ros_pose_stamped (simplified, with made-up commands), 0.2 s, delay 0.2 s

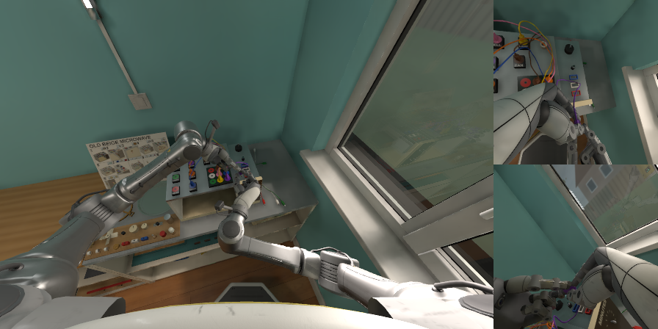R 528 23 1124, 91 34 -23, 38 -91 17, 1, tips 16 38 135, 17 62 136, 7 48 68, -11 47 60. L 549 35 1131, -39 -77 -51, -68 -13 72, 0, tips 17 -40 134, 18 -62 135, 7 -48 68, -11 -46 61. Base. Head 0 49. Camera 134 1 1636, 66 0 -75, 0 -100 0
right_pose: {position: {x: 0.5279, y: 0.0227, z: 1.1240}, orientation: {x: -0.756, y: -0.206, z: -0.619, w: 0.055}}
right_gripper: {position: 0.0011}
right_thumb: {thumb_x: 0.0164, thumb_y: 0.0377, thumb_z: 0.1348}
right_index: {index_x: 0.0173, index_y: 0.0619, index_z: 0.1357}
right_middle: {middle_x: 0.0066, middle_y: 0.0483, middle_z: 0.0677}
right_ring: {ring_x: -0.0107, ring_y: 0.0469, ring_z: 0.0602}
left_pose: {position: {x: 0.5489, y: 0.0349, z: 1.1307}, orientation: {x: 0.750, y: -0.436, z: 0.027, w: 0.497}}
left_gripper: {position: 0.0000}
left_thumb: {thumb_x: 0.0169, thumb_y: -0.0402, thumb_z: 0.1339}
left_index: {index_x: 0.0181, index_y: -0.0619, index_z: 0.1348}
left_middle: {middle_x: 0.0067, middle_y: -0.0481, middle_z: 0.0684}
left_ring: {ring_x: -0.0107, ring_y: -0.0463, ring_z: 0.0606}
base: {forward: 0.0000, left: 0.0000, turn_left: 0.000}
head: {pan: 0.001, tilt: 0.850}

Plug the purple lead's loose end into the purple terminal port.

right_pose: {position: {x: 0.5272, y: 0.0227, z: 1.1242}, orientation: {x: -0.756, y: -0.206, z: -0.619, w: 0.055}}
right_gripper: {position: 0.0039}
right_thumb: {thumb_x: 0.0158, thumb_y: 0.0350, thumb_z: 0.1343}
right_index: {index_x: 0.0168, index_y: 0.0648, index_z: 0.1353}
right_middle: {middle_x: 0.0072, middle_y: 0.0481, middle_z: 0.0680}
right_ring: {ring_x: -0.0106, ring_y: 0.0462, ring_z: 0.0605}
left_pose: {position: {x: 0.5492, y: 0.0349, z: 1.1306}, orientation: {x: 0.750, y: -0.436, z: 0.028, w: 0.496}}
left_gripper: {position: 0.0005}
left_thumb: {thumb_x: 0.0199, thumb_y: -0.0693, thumb_z: 0.1210}
left_index: {index_x: 0.0222, index_y: -0.0353, index_z: 0.1220}
left_middle: {middle_x: 0.0067, middle_y: -0.0486, middle_z: 0.0678}
head: {pan: -0.001, tilt: 0.850}
